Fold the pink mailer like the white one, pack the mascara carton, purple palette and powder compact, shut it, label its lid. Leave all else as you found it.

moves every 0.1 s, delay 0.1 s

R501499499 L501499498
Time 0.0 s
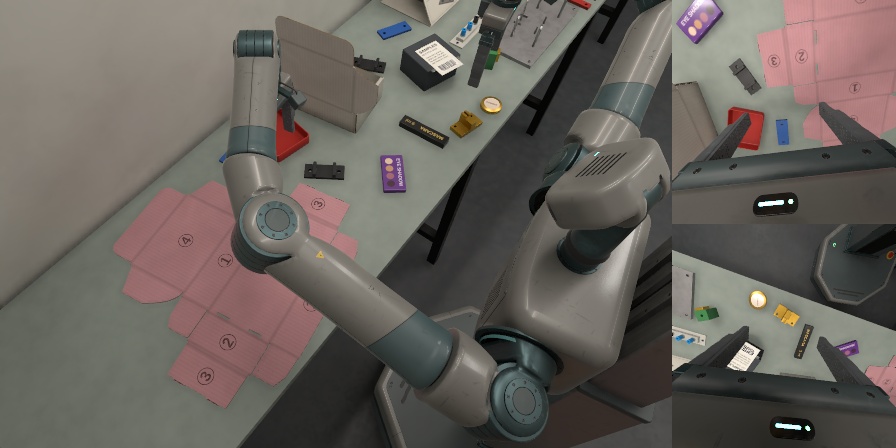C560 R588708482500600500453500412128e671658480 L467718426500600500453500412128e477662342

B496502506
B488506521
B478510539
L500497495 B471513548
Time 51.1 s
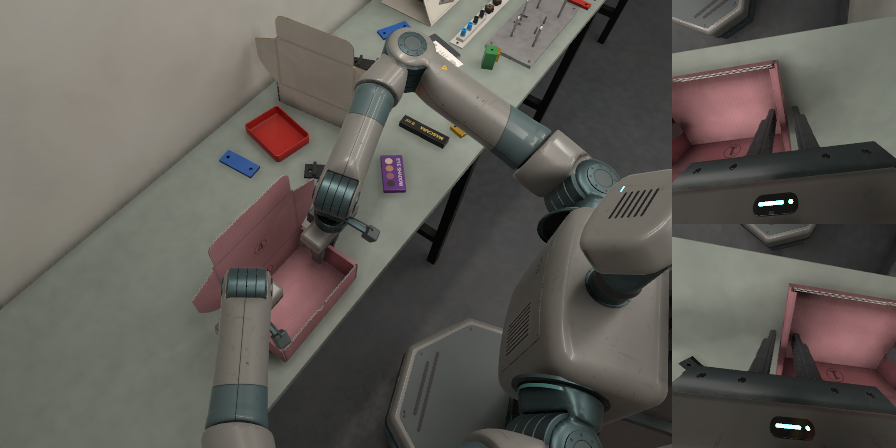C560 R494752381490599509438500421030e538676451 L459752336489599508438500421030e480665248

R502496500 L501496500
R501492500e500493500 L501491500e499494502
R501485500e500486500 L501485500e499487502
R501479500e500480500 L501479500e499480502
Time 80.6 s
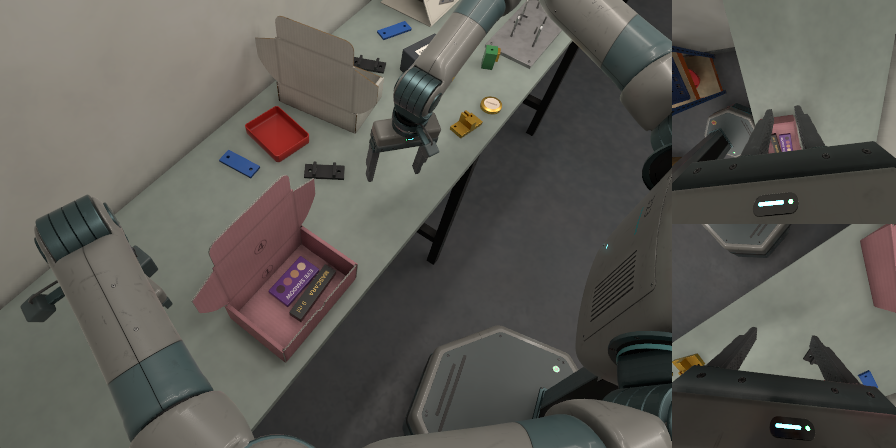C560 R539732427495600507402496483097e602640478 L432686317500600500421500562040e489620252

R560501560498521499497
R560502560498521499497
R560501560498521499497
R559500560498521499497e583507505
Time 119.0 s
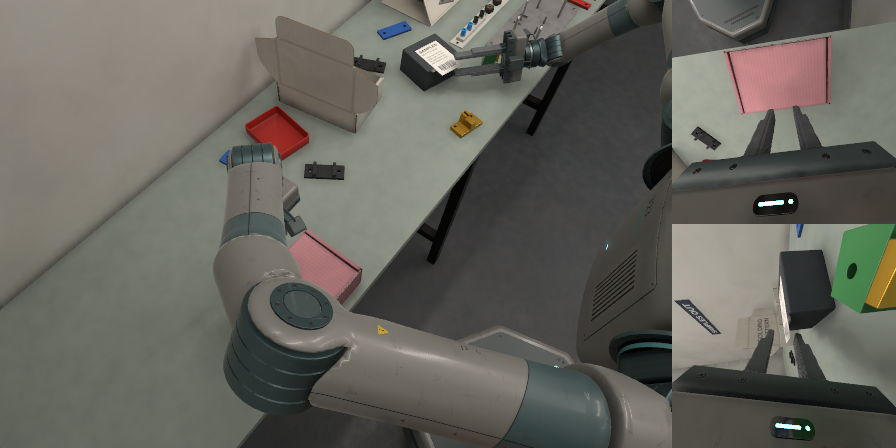C560 R581736515401514494515597478037e678657479 L471717363500600500439500421034e490616286

hold
hold
hold
hold
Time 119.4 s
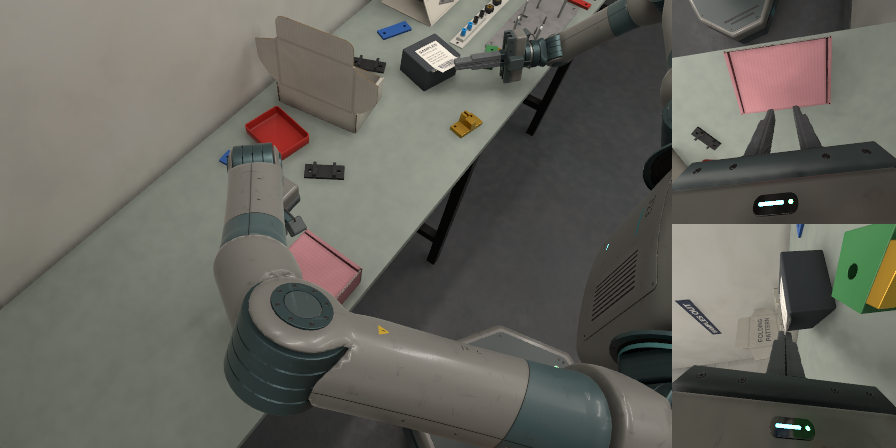C560 R581736515401513494514597478000e677658479 L471717363500600500439500421034e490616286

hold
R500489498
R500478498
R498464494
R496459487
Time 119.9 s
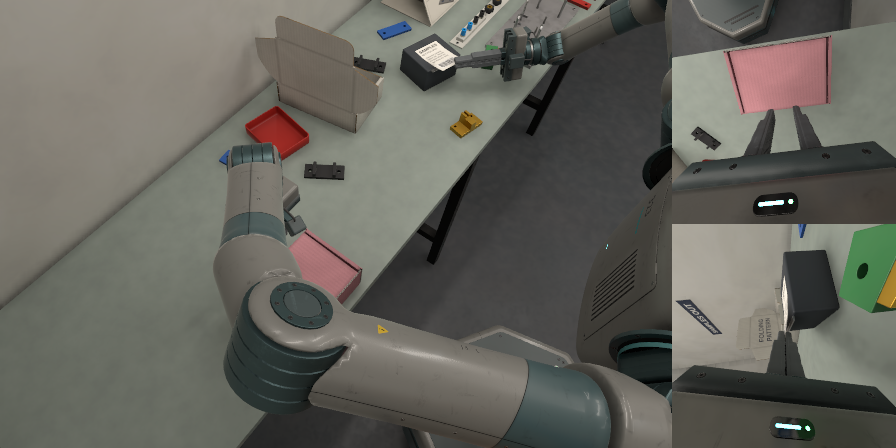C560 R581732515401514494515596478000e682654478 L471717363500600500439500421034e490616286

R487466470501499500500
R478479453501497500500
R470491441500496500500
R468496436500496500500
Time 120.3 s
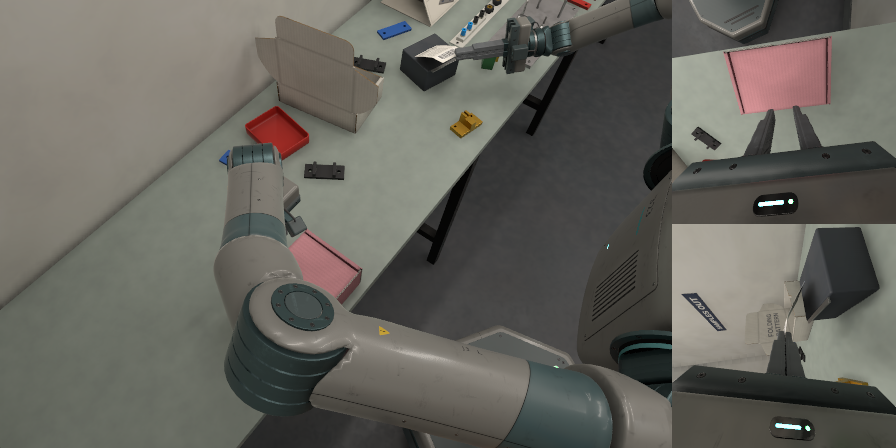C560 R575722504401514492515597479000e689650475 L471717362500600500439500421034e490616286

R468499435500497500500
R468499434500497500500
R468499434500496500500
R468499434500496500500
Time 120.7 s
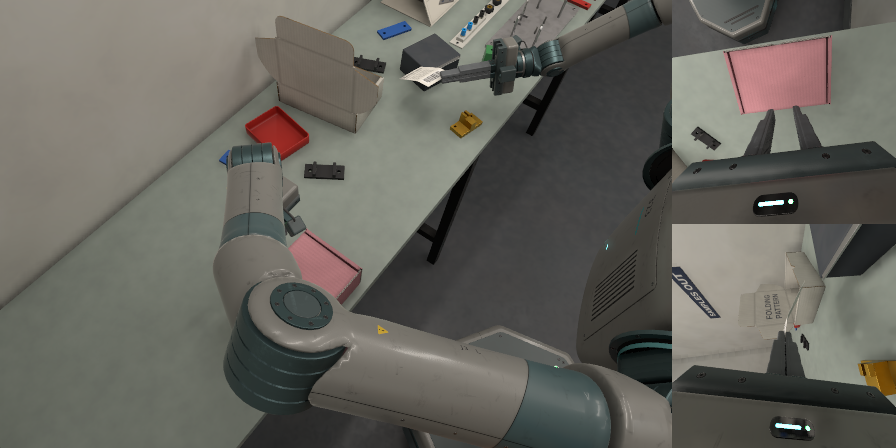C560 R563721482402514489516597480000e687651476 L471717363500600500439500421034e490616286

R468499434500496500500
R467499434500496500500
R468499434500496500500e465515512
R468500434500496500500e458516512
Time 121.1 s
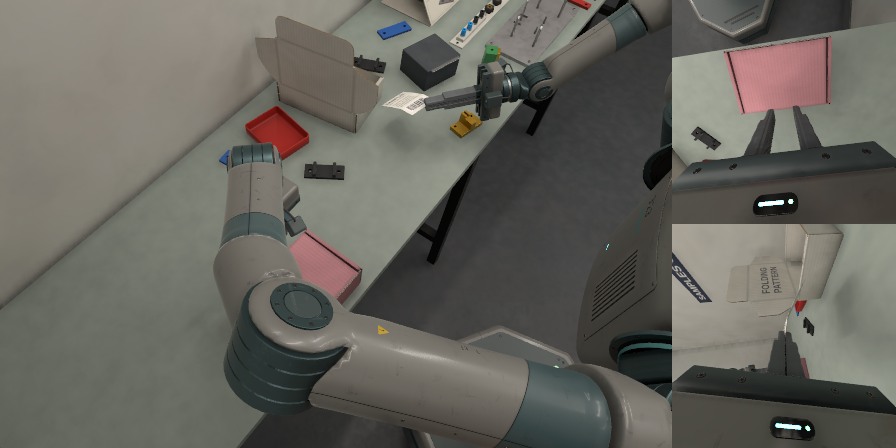C560 R551721459402514485517597480000e678655479 L471717363500600500439500421034e490616286

R468499434e451516512
R468499434500497500500e447519510
R468500434500497500500
R468500435501496500500
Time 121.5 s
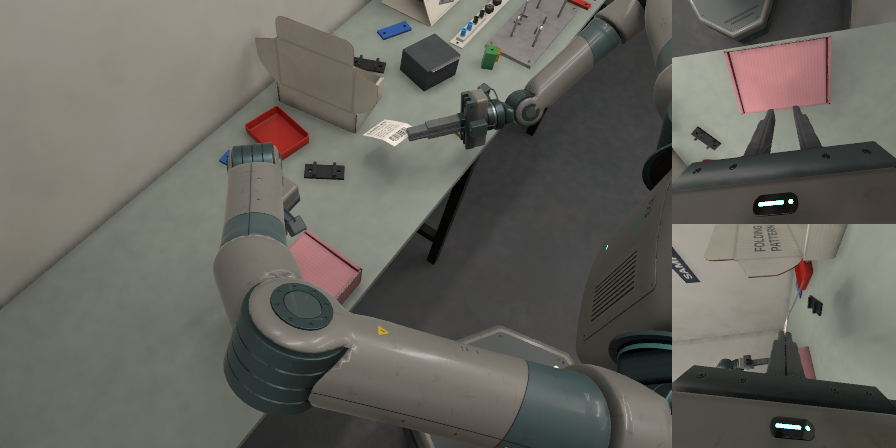C560 R539722436403514481517597480000e661662483 L471717363500600500439500421034e490616286

R468500435501496500500
R468499435e430524498
R468499434500497500500e425522494
R468499434500497500500
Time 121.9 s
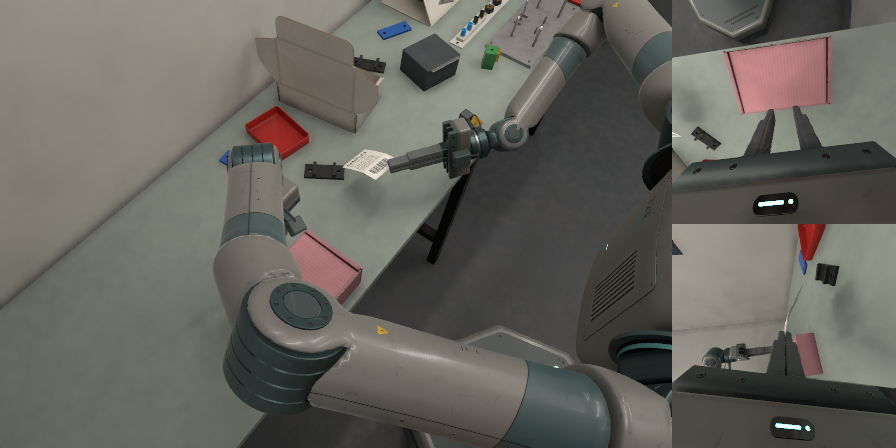C560 R527722413404513477518597481000e637670483 L471717363500600500439500421034e490616286

R468499435500496500500
R468499435
R468500435500497500500
R468500434500497500500
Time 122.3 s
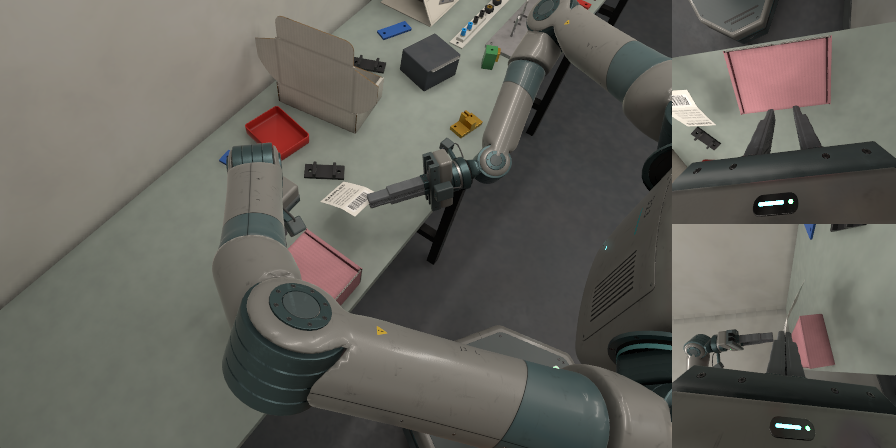C560 R515722391405513473519597482000e610679476 L471717363500600500439500421034e490616286

R468500435500496500500
R469499434
R469499436500497500500
R470499437500497500500
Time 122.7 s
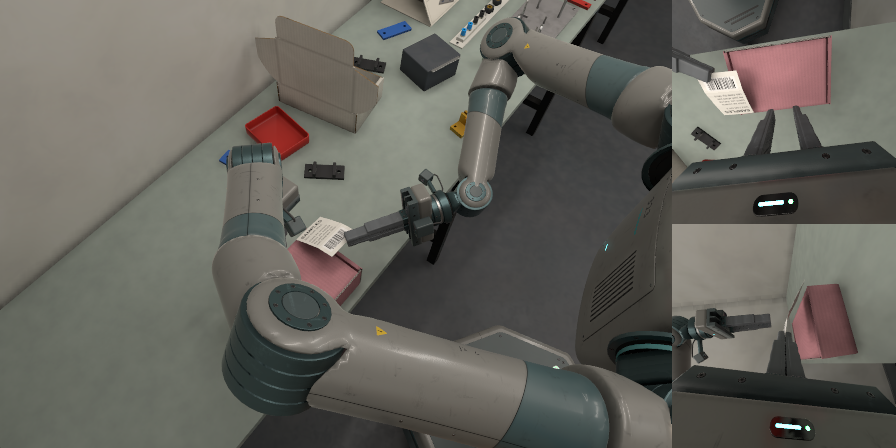C560 R503722368406513470519597483000e587685462 L471717362500600500439500421034e490616286

R473499446
R479500455501498500500
R488499473
R495499487500499500500
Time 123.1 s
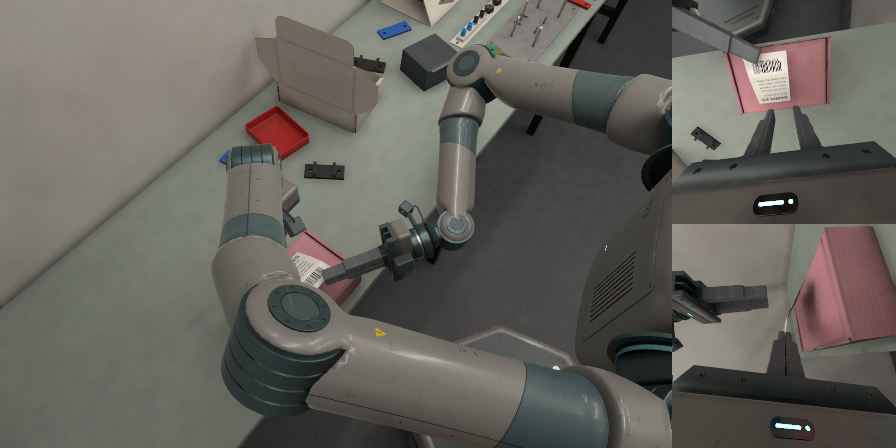C560 R494722349407513467519597484000e573688449 L471717362500600500439500421034e490616286

R500499497
hold
hold
hold
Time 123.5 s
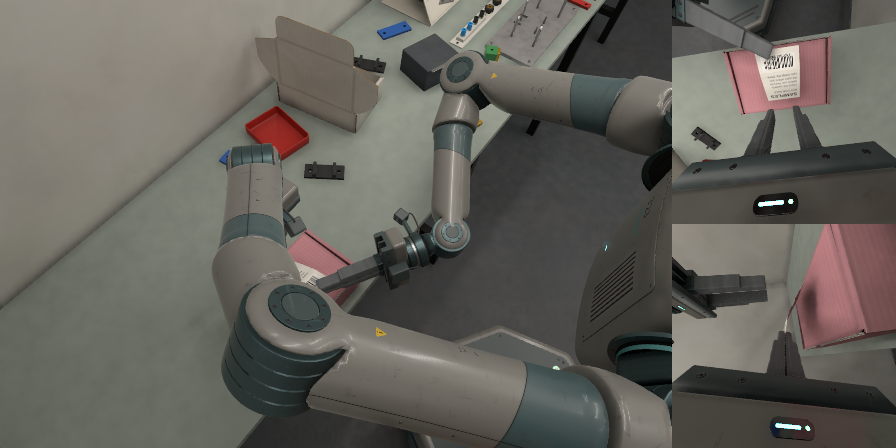C560 R493722347407513467520597484000e572688449 L471717362500600500439500421034e490616286

hold
R501499501
hold
R502499501
hold
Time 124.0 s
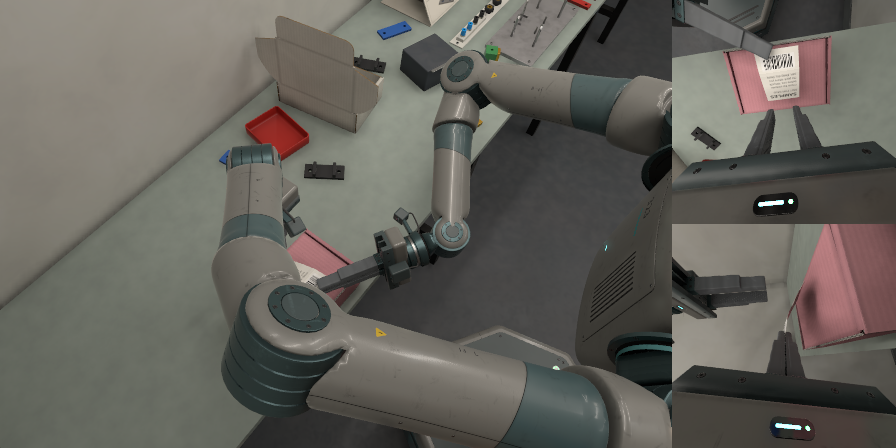C560 R493722348407513466520597484000e572688449 L471717362500600500439500421034e490616286

hold
hold
R499507501501500501500 L503509498
R498515502502500503500 L505520497
R498521502504500504500 L507532496500501500500
